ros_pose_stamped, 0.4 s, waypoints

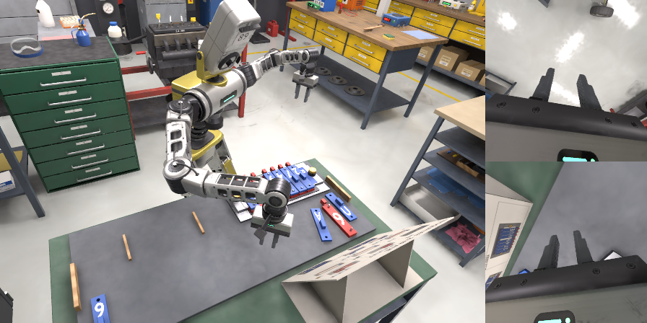R 527 -386 106, 0 0 -100, -96 -28 0, 26. L 276 399 184, 0 0 -100, -100 10 0, 40. Base. Camera 711 -917 860, -38 68 -63, 84 53 7
right_pose: {position: {x: 0.5273, y: -0.3858, z: 0.1055}, orientation: {x: 0.800, y: -0.600, z: 0.002, w: 0.001}}
right_gripper: {position: 0.0262}
left_pose: {position: {x: 0.2755, y: 0.3991, z: 0.1836}, orientation: {x: 0.672, y: -0.741, z: 0.000, w: 0.001}}
left_gripper: {position: 0.0403}
base: {forward: 0.0000, left: 0.0000, turn_left: 0.000}

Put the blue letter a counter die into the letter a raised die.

right_pose: {position: {x: 0.5281, y: -0.3844, z: 0.1052}, orientation: {x: 0.800, y: -0.600, z: 0.002, w: 0.001}}
left_pose: {position: {x: 0.2749, y: 0.3994, z: 0.1839}, orientation: {x: 0.672, y: -0.741, z: 0.000, w: 0.001}}
base: {forward: 0.0000, left: 0.0000, turn_left: 0.108}
